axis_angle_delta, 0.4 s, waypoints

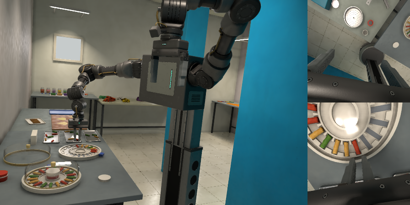R 388 -420 57, 0 0 -100, 96 -29 0, 15. L 489 404 485, 0 0 -100, 0 -100 0, 110. Base. Camera 1010 930 509, -67 -74 -13, -75 66 9

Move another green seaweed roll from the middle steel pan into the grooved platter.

right position: -4.1 -12.5 0.3; rotation: 0.01 0.00 -1.00 28.5; gripper: 2.0
left position: 0.0 -0.1 0.1; rotation: 0.72 -0.70 0.02 0.1
base: 0.0 0.0 0.0
